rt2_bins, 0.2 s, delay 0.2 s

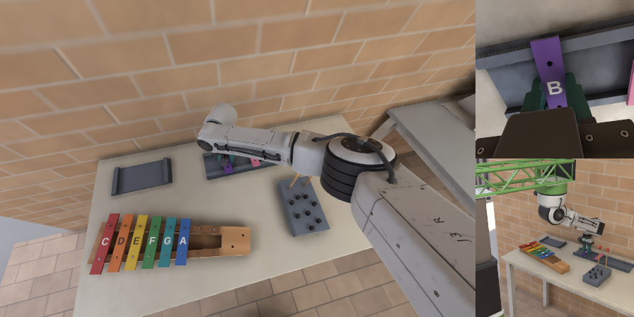R 863 262 810, 0 0 -100, 27 -96 0, 29. Base. Camera 510 199 1422, 51 3 -86, 5 -100 0

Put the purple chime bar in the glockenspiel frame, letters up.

0 113 131 147 128 127 125 254 128 128 128
